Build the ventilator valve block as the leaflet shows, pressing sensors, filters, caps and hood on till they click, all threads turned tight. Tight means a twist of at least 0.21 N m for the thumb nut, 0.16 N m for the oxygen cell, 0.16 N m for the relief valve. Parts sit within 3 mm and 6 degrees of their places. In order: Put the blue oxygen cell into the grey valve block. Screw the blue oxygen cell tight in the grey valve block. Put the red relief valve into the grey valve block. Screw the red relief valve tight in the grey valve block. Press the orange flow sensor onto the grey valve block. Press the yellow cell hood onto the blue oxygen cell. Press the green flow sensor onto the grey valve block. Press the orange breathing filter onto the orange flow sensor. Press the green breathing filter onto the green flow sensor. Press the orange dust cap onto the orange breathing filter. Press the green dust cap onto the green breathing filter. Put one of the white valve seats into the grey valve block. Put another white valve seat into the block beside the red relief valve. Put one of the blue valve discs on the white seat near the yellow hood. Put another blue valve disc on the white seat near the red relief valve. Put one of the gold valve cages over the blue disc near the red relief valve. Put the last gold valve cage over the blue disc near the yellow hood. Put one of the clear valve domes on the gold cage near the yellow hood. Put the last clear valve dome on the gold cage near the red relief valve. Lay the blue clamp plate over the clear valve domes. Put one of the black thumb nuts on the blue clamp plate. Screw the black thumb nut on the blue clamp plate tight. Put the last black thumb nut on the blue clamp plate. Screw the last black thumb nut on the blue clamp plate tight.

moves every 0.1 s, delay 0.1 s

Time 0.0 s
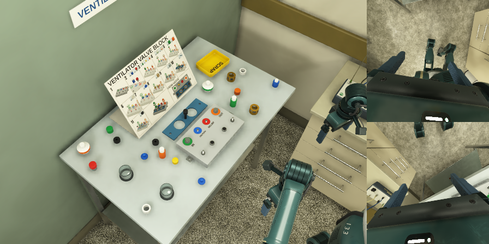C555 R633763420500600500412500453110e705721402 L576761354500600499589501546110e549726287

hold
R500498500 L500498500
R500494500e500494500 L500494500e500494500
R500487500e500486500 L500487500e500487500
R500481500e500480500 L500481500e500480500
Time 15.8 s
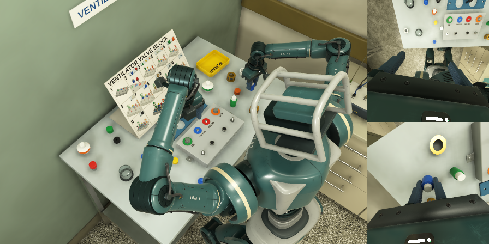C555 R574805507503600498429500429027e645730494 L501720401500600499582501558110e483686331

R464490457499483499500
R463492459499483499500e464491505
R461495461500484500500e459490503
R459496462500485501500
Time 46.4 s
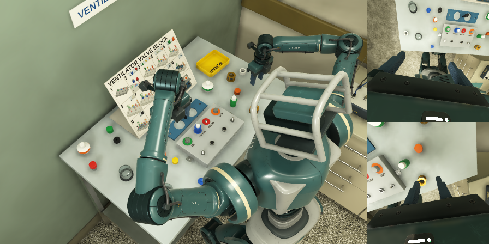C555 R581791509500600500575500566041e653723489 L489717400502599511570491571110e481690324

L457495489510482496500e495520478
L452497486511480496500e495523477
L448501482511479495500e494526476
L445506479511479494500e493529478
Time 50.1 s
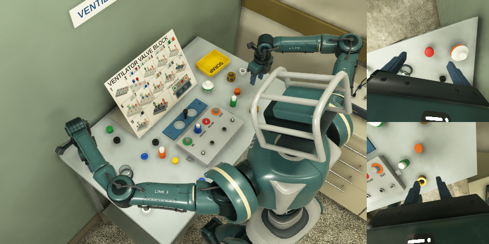C555 R581791509500600500575500566041e653723489 L407804419500600500464500593094e454751361

L500518499500501500463
L498515500
L499508500
hold
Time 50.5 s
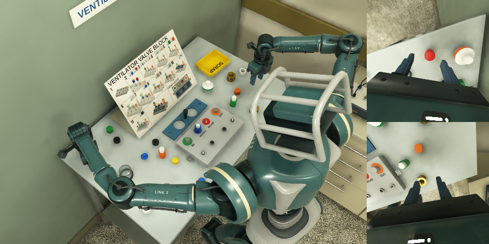C555 R581791509500600500575500566041e653723489 L407810419500600500465500594058e454753361

hold
L499500500
hold
hold
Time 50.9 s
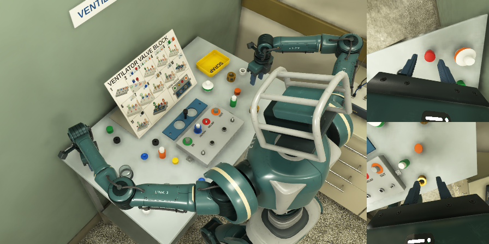C555 R581791509500600500575500566041e653723489 L407811419500600500465500594052e454753361

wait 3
L500505502
L499511504501499500500
L499517503
L500518501
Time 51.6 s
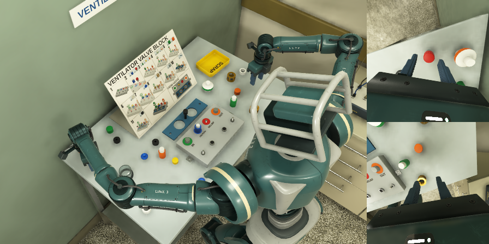C555 R581791509500600500575500566041e653723489 L407813420500600501464500593052e455755363

L501515500
L500511500
L500506500
L500503500
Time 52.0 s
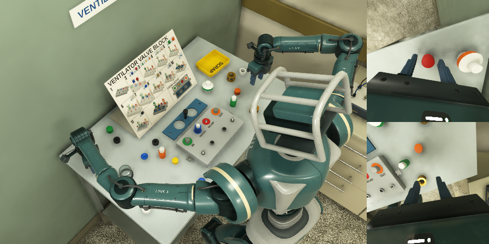C555 R581791509500600500575500566041e653723489 L407819420500600501464499593052e455757363

hold
L500500500500500500466
hold
hold
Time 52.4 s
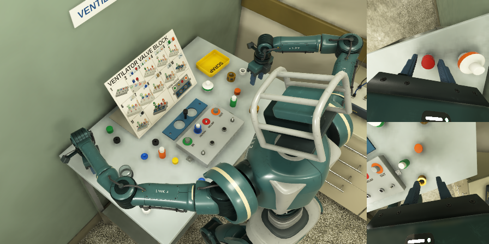C555 R581791509500600500575500566041e653723489 L407819420500600501464499593038e455757363

hold
hold
hold
hold
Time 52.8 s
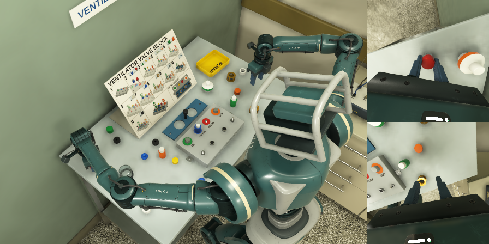C555 R581791509500600500575500566041e653723489 L407819420500600501464499593028e455757363

hold
L502490501
L506481503
L517474507500499499500
L528473512501498497500
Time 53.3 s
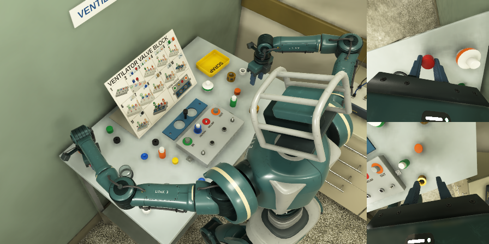C555 R581791509500600500575500566041e653723489 L412812422501600501463500593028e454754361

L538475519502495495500
L545479523503492494500
L549486527503489493500
L550491529503487493500e501499503
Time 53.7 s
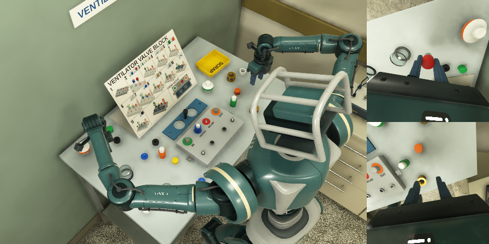C555 R581791509500600500575500566041e653723489 L430804432509599505452500588028e454753360

L550494531504485494500
L549494532504483495500
L547495531503482496500
L546495532502481498500
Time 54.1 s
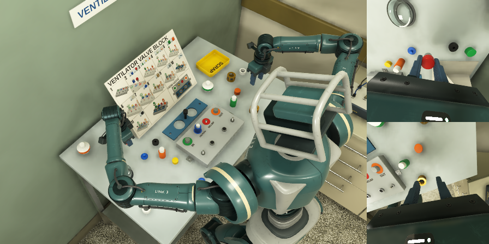C555 R581791509500600500575500566041e653722489 L450802445513598512432500574028e455754364

L544495531501480499500
L542495529500480499500
L542495528500480500500
L543495528499481501500
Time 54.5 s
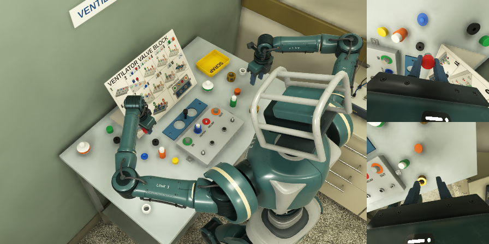C555 R581791509500600500575500566041e653722489 L468800457509599515414500552028e457755373

L545496527499481501500
L546496525498481501500
L548497523497481501500
L550497522496481501500
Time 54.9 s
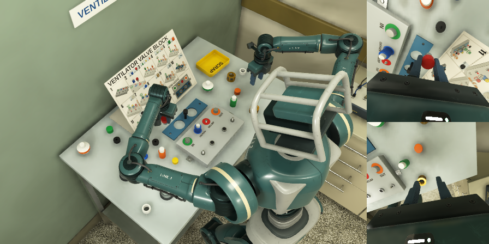C555 R581791509500600500575500566041e653722489 L485799466504599513405500530028e462755388

L552499520496482501500e523495541
L553500517496484500500
L553502514495485500500
L552504511495486500500
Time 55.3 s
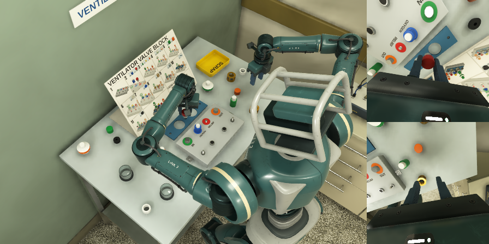C555 R581791509500600500575500566041e653723489 L507799473500600507400500507028e473753404

L547507507495488500500
L541509502496490499500
L528512497497493499500
L516512494498496500500
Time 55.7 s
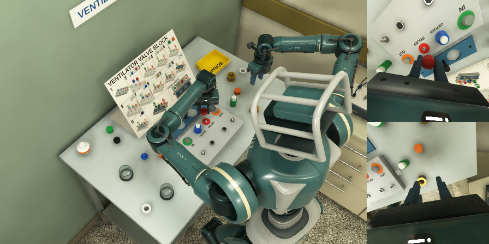C555 R581791510500600500575500566041e653723489 L524803475500600501400500492028e482755413

L507508495
hold
hold
hold
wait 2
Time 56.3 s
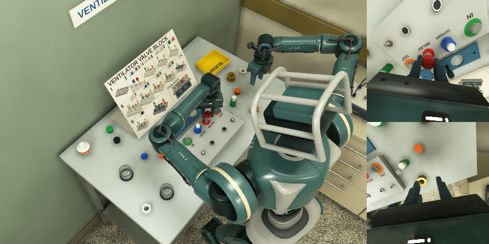C555 R581791509500600500575500566041e653723489 L526805473500600500400500491028e483756413

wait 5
L500501500
L499502501
L498504502
L499504502
L499505501
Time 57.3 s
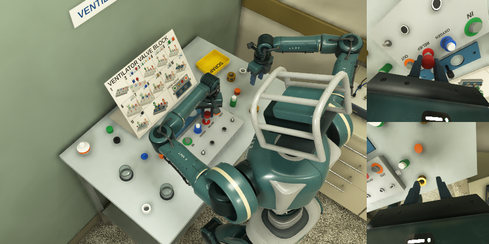C555 R581791509500600500575500566041e653723489 L525806474500600500400500491028e483757413

L500505501
L499506501
L500505500500500499500
L500505500
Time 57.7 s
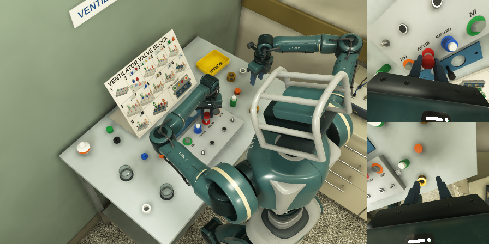C555 R581791509500600500575500566041e653723489 L525808474500600500400500491028e483758413

L500505500
L500505500
L501505499
L500504500
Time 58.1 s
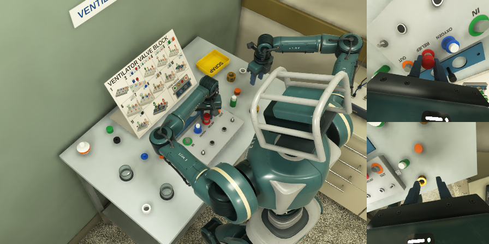C555 R581791509500600500575500566041e653723489 L525810474501600500400501491028e483759412

hold
hold
hold
L501503500500519500500
L501503500500539500500
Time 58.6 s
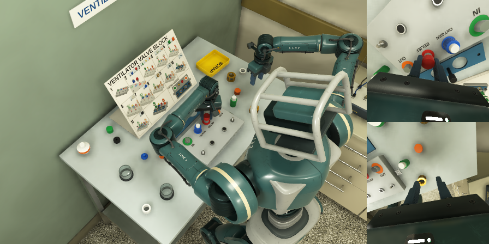C555 R581791509500600500575500566041e653723489 L525810474500600500400500499028e483759413

L500503500501549500500
L500503500501550500500
L500503500501550500500
L500503500501549500500
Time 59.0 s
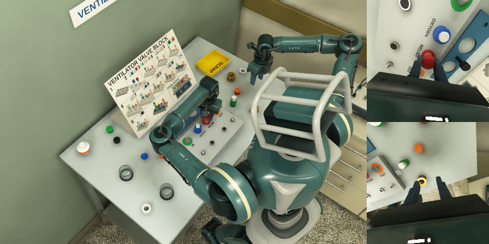C555 R581791509500600500575500566041e653723489 L525810474501600500418501557028e483757413

L500503500501549500500
L499503500501550500500
L499503500501550500500
L499502501501549500500
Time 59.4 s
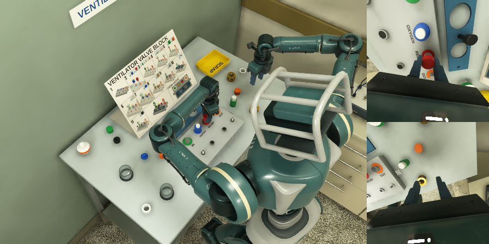C555 R581791509500600500575500566041e653723489 L525810474501600499473501596028e482755413

L499502501501550500500
L499503501501546500511
L499503501501531500500
L499502501
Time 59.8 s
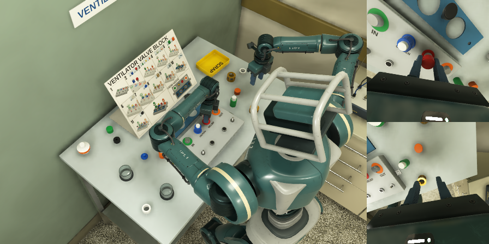C555 R581791509500600500575500566041e653723489 L525811474500600499541500591039e482754413

hold
hold
L499500501
L499500501500497500500
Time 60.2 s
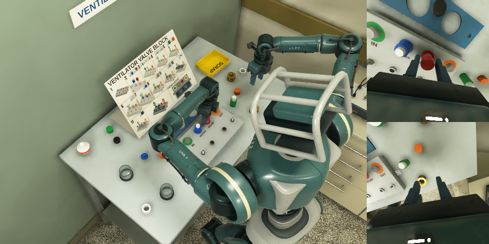C555 R581791509500600500575500566041e653723489 L525811474500600500542500591039e482754413

L499500501500479500500
L500500500500459500500
L500500500500447500500
L500500500500445500500
